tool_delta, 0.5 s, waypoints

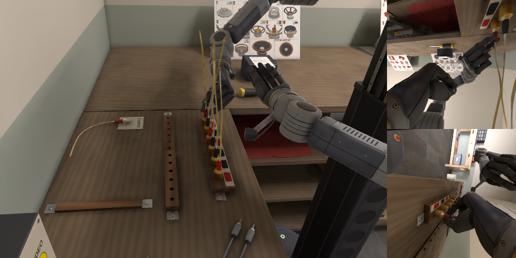R 55 427 739, -61 61 -51, 64 0 -77, 2, tips 15 34 124, 16 58 125, 7 45 63, -10 43 56, -22 42 51. L 164 297 726, -46 -46 76, -39 -66 -64, 0, tips 15 -41 123, 22 -51 126, 4 -50 125, -12 -51 122, -27 -53 109. Base. Camera 493, 2 56 83, 100 -3 0

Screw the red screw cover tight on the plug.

R498495503405501426506t500497500i499504500m500500500r500499500l501499500 L501501501500500500500t500498500i499503499m499501500r500500500l500500500 B500500500
